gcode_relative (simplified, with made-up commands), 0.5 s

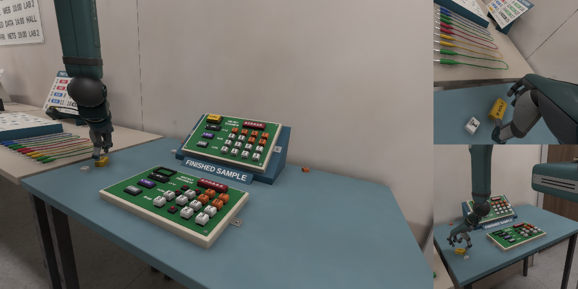R 408 375 28, -4 5 -100, 76 65 1, 37, tips 15 11 113, 15 83 114, 7 44 74. Base. Camera 63 -249 272, 82 50 -29, 53 -85 5

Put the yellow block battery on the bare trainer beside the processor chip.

G91 G1 X-0.4 Y1.2 Z-21.1 A0.0 B0.1 C0.6 S37.7
